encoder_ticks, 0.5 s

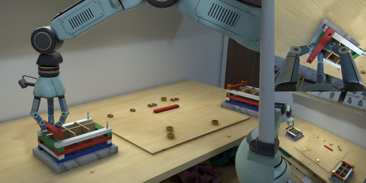R joints -39 55 61 -3 59 130, 498 423 122, 0 3 -100, 1 -100 -3, 23, tips 0 -20 147, 17 11 146, -16 10 146. Torso joints 308. Base. Camera -402 884 514, 71 -64 -28, -66 -75 1
1599,2676,2741,2016,2716,3530,23,0,-20,147,17,11,146,-16,10,146,308,0,0,2048

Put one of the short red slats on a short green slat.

1600,2686,2744,2016,2703,3530,20,0,-16,145,17,8,145,-16,7,145,308,0,0,2048
